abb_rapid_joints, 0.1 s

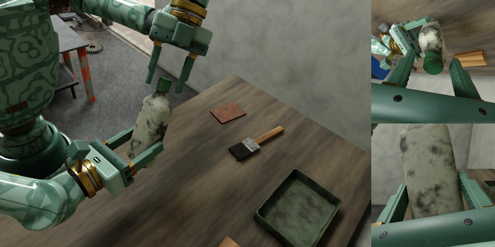R joints 94 5 -117 51 -125 -61 -120, 591 133 187, -1 100 4, 98 0 21, 71. L joints 80 32 -29 84 136 -139 -124, 569 201 291, 17 -52 -84, 68 68 -28, 52. Torso joints 310. Camera 879 -92 604, -45 55 -70, 70 71 10
T_ROB_R: MoveAbsJ [93.6,4.7,-117.1,51.3,-125.1,-60.7,-119.6], vmax, fine, tool0;
T_ROB_R: g_MoveTo 71.4;
T_ROB_L: MoveAbsJ [80.2,31.7,-28.9,83.8,136.2,-139.4,-124.4], vmax, fine, tool0;
T_ROB_L: g_MoveTo 52.3;
Set_torso [309.6];

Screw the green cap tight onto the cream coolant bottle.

T_ROB_R: g_MoveTo 65.0;
T_ROB_L: MoveAbsJ [80.6,32.0,-29.1,83.7,136.7,-139.5,-124.3], vmax, fine, tool0;
